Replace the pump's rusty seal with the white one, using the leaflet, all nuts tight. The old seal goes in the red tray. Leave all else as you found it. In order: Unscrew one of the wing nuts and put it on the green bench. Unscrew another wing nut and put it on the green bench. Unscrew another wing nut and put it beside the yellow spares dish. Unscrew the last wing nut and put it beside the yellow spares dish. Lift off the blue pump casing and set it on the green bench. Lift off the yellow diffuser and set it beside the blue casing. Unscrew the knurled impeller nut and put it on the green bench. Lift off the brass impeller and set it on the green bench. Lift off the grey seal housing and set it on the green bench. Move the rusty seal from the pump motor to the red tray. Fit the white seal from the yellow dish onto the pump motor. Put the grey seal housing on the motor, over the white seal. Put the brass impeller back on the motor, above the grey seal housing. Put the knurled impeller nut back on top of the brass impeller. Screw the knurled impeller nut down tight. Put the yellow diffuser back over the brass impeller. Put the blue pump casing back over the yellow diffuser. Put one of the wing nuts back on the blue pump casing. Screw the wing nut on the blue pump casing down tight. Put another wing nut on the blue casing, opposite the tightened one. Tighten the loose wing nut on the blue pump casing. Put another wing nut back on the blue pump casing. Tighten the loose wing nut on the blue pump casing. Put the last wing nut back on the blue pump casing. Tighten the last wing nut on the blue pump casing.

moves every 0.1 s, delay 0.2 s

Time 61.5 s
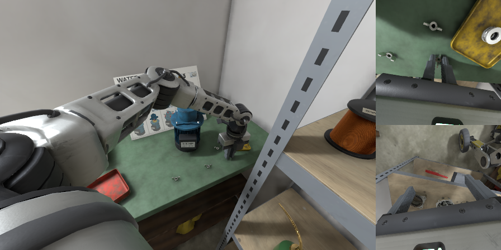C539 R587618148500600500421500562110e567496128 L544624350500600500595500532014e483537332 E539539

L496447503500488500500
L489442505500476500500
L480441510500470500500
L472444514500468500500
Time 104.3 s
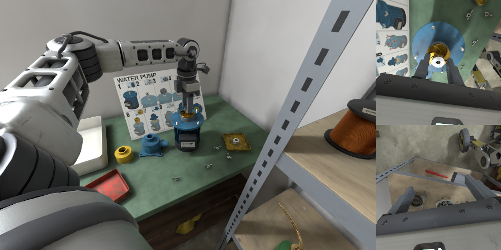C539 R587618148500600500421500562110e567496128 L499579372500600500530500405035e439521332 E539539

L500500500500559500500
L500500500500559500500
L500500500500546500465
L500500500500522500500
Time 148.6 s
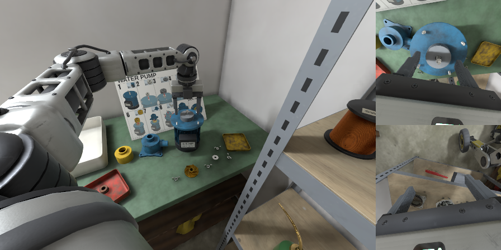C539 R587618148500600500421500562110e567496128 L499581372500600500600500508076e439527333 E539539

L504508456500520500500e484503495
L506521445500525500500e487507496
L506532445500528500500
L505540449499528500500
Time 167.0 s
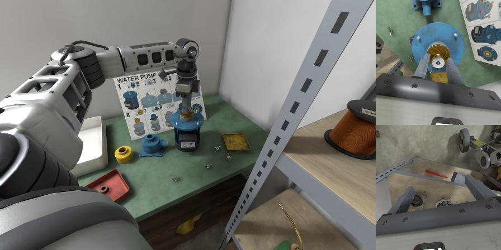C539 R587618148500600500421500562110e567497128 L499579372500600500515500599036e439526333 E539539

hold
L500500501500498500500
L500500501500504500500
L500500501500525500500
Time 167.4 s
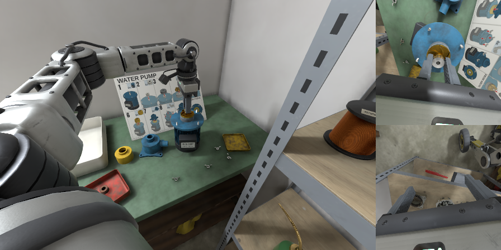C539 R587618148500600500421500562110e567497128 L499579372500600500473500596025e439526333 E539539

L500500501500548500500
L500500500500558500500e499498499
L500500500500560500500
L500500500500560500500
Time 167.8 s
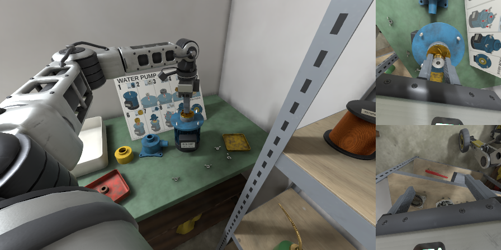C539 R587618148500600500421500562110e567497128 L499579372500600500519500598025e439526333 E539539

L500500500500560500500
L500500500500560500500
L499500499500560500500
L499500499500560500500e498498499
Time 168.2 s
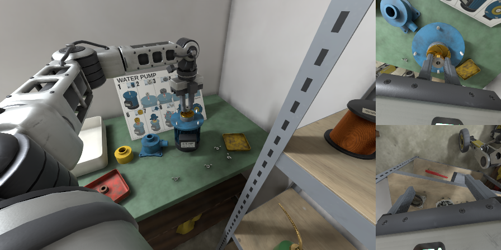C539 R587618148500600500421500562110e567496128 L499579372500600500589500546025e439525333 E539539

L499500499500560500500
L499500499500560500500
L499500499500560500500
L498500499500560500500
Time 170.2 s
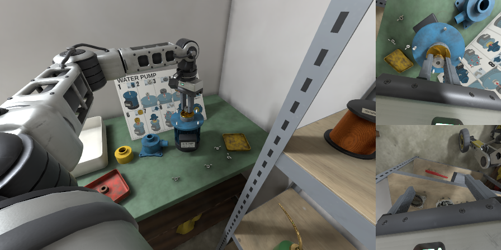C539 R587618148500600500421500562110e567496128 L499579372500600500430500571025e439527333 E539539

hold
L500500501500500500511
hold
L500500501500499500500
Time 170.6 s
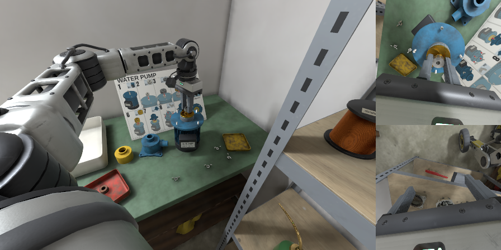C539 R587618148500600500421500562110e567496128 L499579372500600500434500575025e439527333 E539539

L500500500
L500500500500496500500
L500500500500475500500e499495499
L500500500500452500500
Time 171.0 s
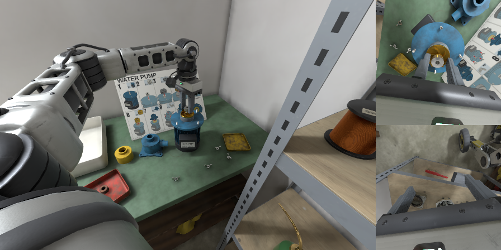C539 R587618148500600500421500562110e567496128 L499579372500600500433500574036e439527333 E539539

L500500499500442500500
L500500500500441500500
L500500500500440500500
L500500500500440500500
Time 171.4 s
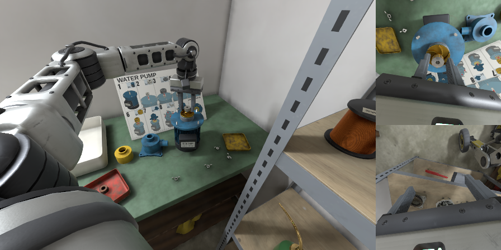C539 R587618149500600500421500562110e567496129 L499579372500600500401500515036e439526333 E539539

L500500500500440500500
L500500500500440500500
L500500500500440500500e500498500
L500500500500440500500
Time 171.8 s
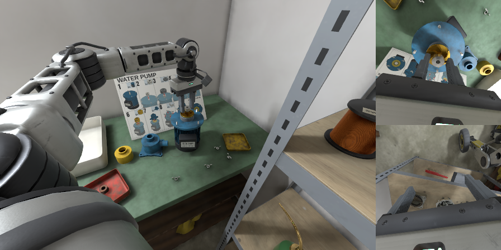C539 R587618148500600500421500562110e567496129 L499579372500600500427500432036e439526333 E539539

L500500500500440500500
L500500500500440500500
L500500500500440500500e499497499
L500500500500440500500
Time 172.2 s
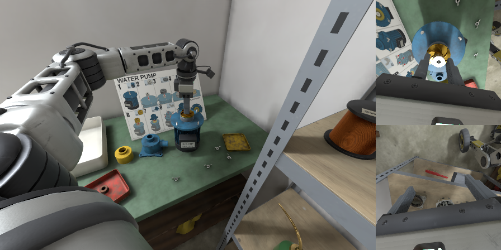C539 R587618148500600500421500562110e567497128 L499579372500600500508500400036e439526333 E539539

L500500500500440500500
L500500500500440500500
L500500500500440500500
L500500500500440500500
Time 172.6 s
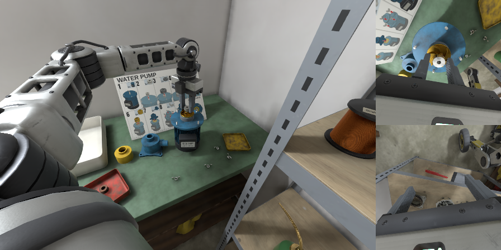C539 R587617149500600500421500562110e567496129 L499579372500600500583500444036e439525333 E539539

L500500500500440500500e500497500
L500500500500440500500
L500500500500440500500
L500501500500440500500
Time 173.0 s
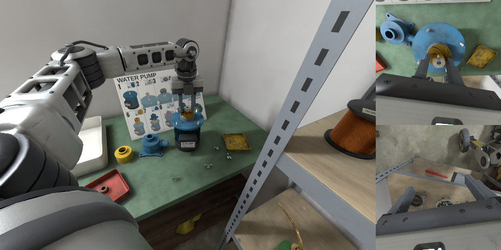C539 R587618148500600500421500562110e567497128 L499579372500600500596500530036e439526333 E539539

L500500500500440500500
L500500500500440500500
L500500500499440500500e501497500
L500500500499444500464
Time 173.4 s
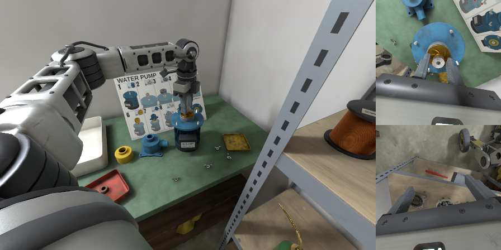C539 R587618148500600500421500562110e567497128 L499579372500600500537500593036e439526333 E539539

L500499500500465500500
L500500501500487500500
L500500501500498500500
L500500501501504500500
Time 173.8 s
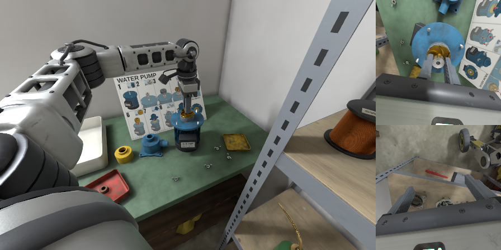C539 R587618148500600500421500562110e567496128 L499579372500600500473500596024e439525333 E539539

L500500501500525500500
L500500501500548500500
L500500500501558500500
L500500500500560500500
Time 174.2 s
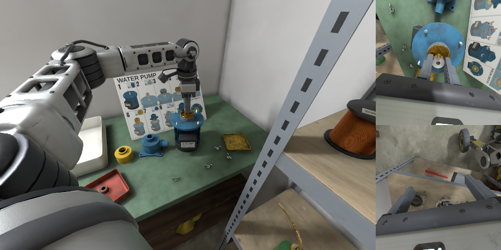C539 R587618148500600500421500562110e567496128 L499579372500600499497501600024e439525333 E539539

L500500500500560500500e499498499
L500500500500560500500
L500500500500560500500
L499500499500560500500
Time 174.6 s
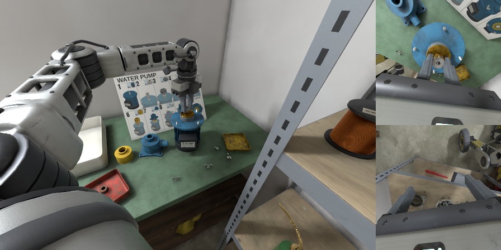C539 R587617148500600500421500562110e567496128 L499579372500600500576500565024e439525333 E539539

L499500499500560500500
L499500499500561500500
L499500499500560500500e498498499
L498500499500560500500
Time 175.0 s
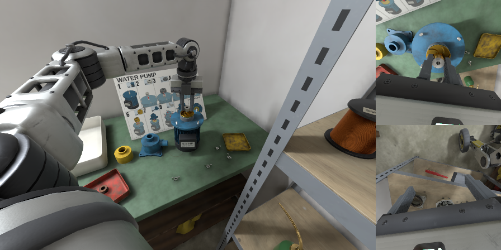C539 R587617148500600500421500562110e567496128 L499579372500600500598500481024e439525333 E539539

L498500499500560500500
L498500499500560500500
L498500500500560500500
L498500500500560501500
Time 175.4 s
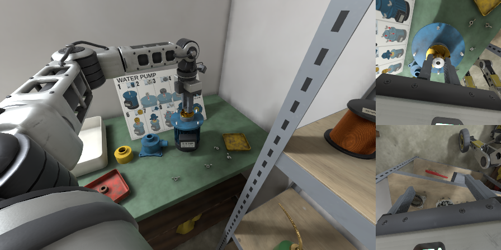C539 R587618148500600500421500562110e567496128 L500579372500600500546500411024e439525333 E539539

L497500500500560501500
L497500500500560501500e500497500
L497500501500560501500
L498500501500560500500
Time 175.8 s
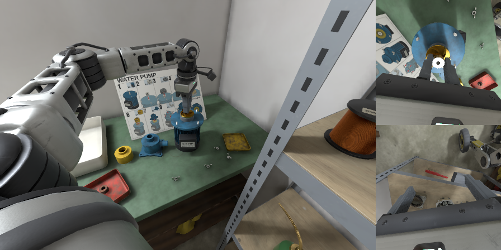C539 R587618148500600500421500562110e567496128 L500579372501600500459500409024e439527333 E539539

L498500501500560500500
L498500501500559500500
L498500501501559500500
L498500501501560500500
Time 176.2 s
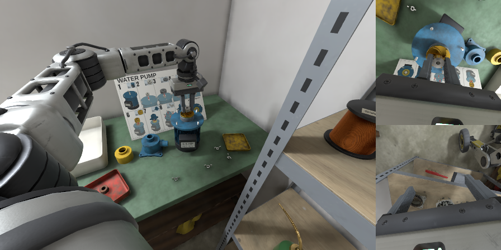C539 R587618148500600500421500562110e567497128 L500579372500600499403500475024e439526333 E539539

L499500501501560500500e500497500
L499500501500556500500
L499500501500535500500
L499500501500513500500
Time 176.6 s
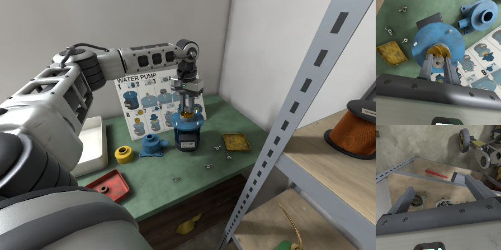C539 R587618148500600500421500562110e567497128 L499580372500600500419500559024e439527333 E539539

hold
hold
L500500501500499500512
hold
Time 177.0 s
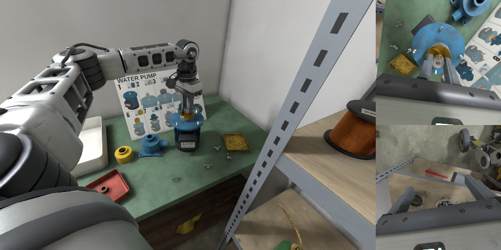C539 R587618148500600500421500562110e567497128 L499580372500600500434500575024e439527333 E539539

hold
hold
L500500500500496500500
L500500500500475500500
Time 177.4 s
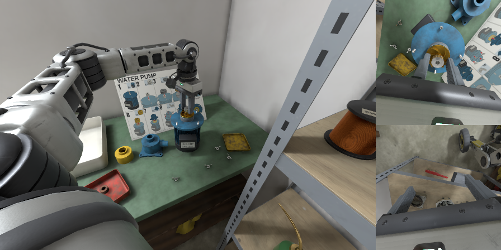C539 R587618148500600500421500562110e567497128 L499580372500600500433500574036e439527333 E539539

L500500500500453500500
L499500500500442500500
L499500500500440500500
L500500500500440500500e499497499
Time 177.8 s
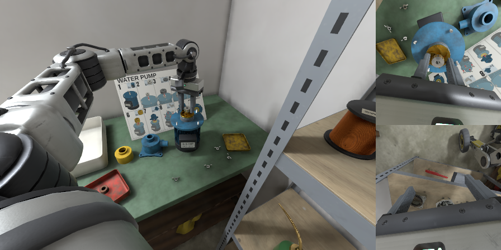C539 R587618148500600500421500562110e567497128 L499580372500600500407500536036e439527333 E539539

L500500500500440500500
L501500500500440500500
L500500500500440500500
L500500500500440500500
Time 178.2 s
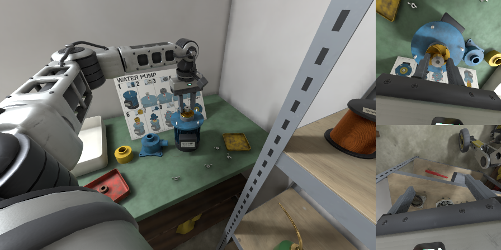C539 R587617149500600500421500562110e567496129 L499579372500600500414500450036e439526333 E539539

L500500500500440500500
L500500500500440500500e500498500
L500500500500440500500
L500499500500440500500
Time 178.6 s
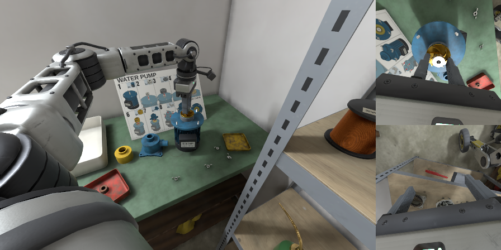C539 R587618148500600500421500562110e567496129 L499579372500600500485500401036e439526333 E539539

L500500500500440500500
L500500500500440500500
L500500500500440500500e500498500
L500500500500440500500
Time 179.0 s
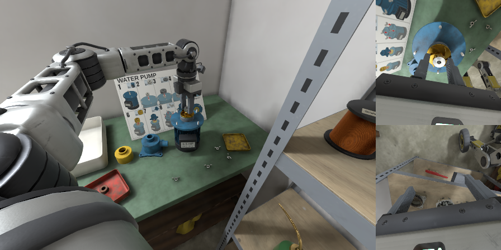C539 R587618148500600500421500562110e567497128 L499579372500600500568500427036e439526333 E539539

L500500500500440500500
L500501500500440500500
L500500500500440500500e499497499
L500500500500440500500
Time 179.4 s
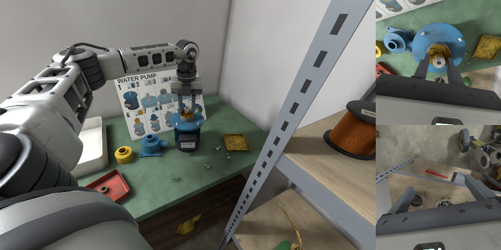C539 R587618148500600500421500562110e567497128 L499580372500600500600500508036e439526333 E539539

L500499500500440500500
L500500500500440500500
L500500500500440500500
L500500500499440500500
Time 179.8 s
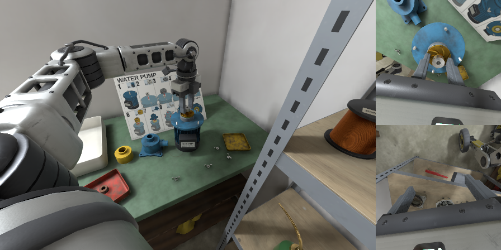C539 R587618149500600500421500562110e567496128 L499579372500600500556500583036e439525333 E539539

L500500500499444500464e501497500
L500500500500465500500
hold
L500500501500498500500
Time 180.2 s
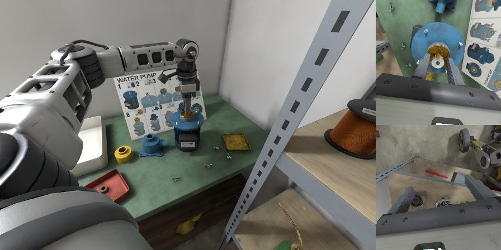C539 R587618148500600500421500562110e567496128 L499579372500600500477500597025e439525333 E539539

L500500500500504500500
L500500500500525500500
L500500500500548500500
L500500500500558500500
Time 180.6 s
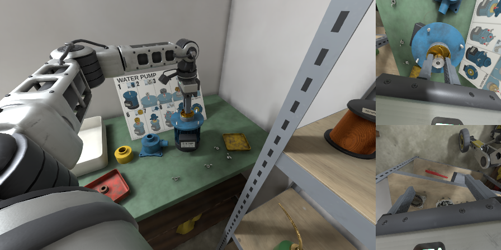C539 R587618148500600500421500562110e567496128 L499579372500600500479500598024e439525333 E539539

L500500500500559500500
L500500500500560500500
L500500500500560500500e499498499
L500500499500560500500
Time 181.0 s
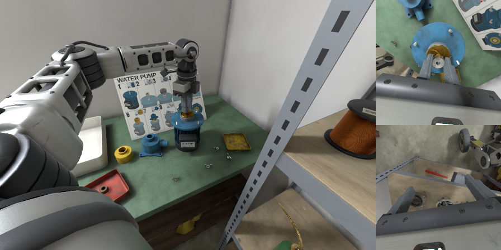C539 R587618148500600500421500562110e567496128 L499579372500600500560500580024e439525333 E539539

L499500499500560500500
L499500499500560500500
L499500499500560500500
L499500499500560500500
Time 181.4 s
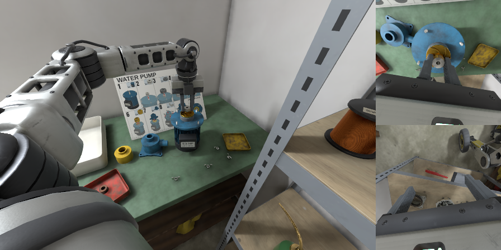C539 R587617148500600500421500562110e567496128 L499579372500600500600500504024e439525332 E539539

L499500499500560500500e498497499
L498500499500561500500
L498500499500560500500
L498500500500560500500
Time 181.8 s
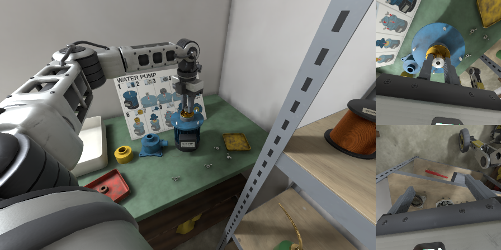C539 R587618148500600500421500562110e567496128 L500579372500600500565500424024e439526333 E539539

L498500500500560500500
L498500500500560500500
L498500500500560501500
L498500501500560501500
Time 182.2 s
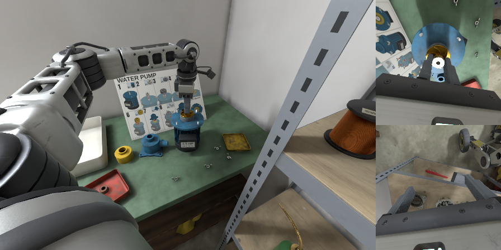C539 R587618148500600500421500562110e567496128 L500580372501600500481500402024e439526333 E539539

L498500501500560500500e500499500
L498500501500560500500
L498500501500560500500
L498500501501560500500
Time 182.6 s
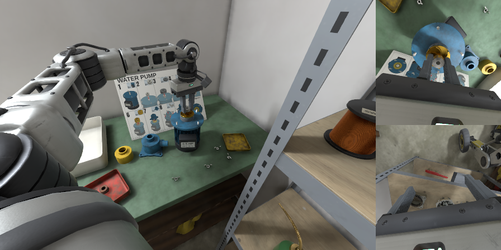C539 R587618148500600500421500562110e567496128 L500580372500600500411500454024e439527333 E539539

L498500501501559500500e498498499
L499500501500559500500
L499500501500556500500
L499500501500536500500
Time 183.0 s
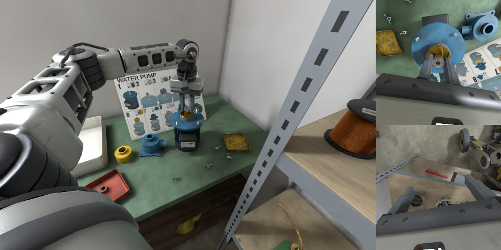C539 R587618148500600500421500562110e567496128 L499579372500600500408500540024e439526333 E539539

hold
hold
hold
L499500501500500500512
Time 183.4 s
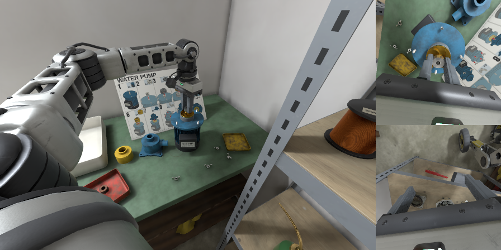C539 R587618148500600500421500562110e567496129 L499579372500600500433500575024e439526333 E539539

hold
hold
hold
L501500500500486500500
L500500500500463500500
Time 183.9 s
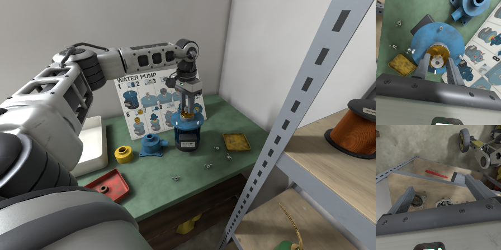C539 R587617148500600500421500562110e567496129 L499579372500600500434500575036e439526333 E539539

L500500500500447500500
L500500500500441500500e500497500
L500500499500440500500
L500500499500441500500
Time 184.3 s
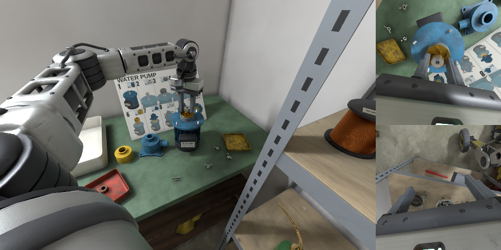C539 R587617148500600500421500562110e567496129 L499579372500600500407500537036e439527333 E539539

L500501500500441500500
L500500501500440500500
L500500500500440500500
L500500500500441500500e499497499
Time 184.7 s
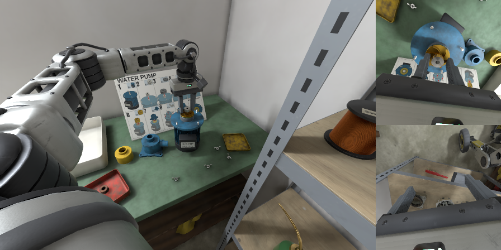C539 R587618148500600500421500562110e567497128 L499580372500600500413500451036e439527333 E539539

L500500500500441500500
L501499500500440500500
L500500500500440500500
L500500500500441500500
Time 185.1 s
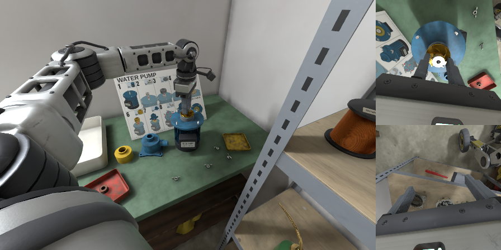C539 R587617149500600500421500562110e567496129 L499579372500600500483500401036e439525333 E539539

L500500500500441500500
L500500500500441500500e500497500
L500500500500440500500
L500500500500440500500
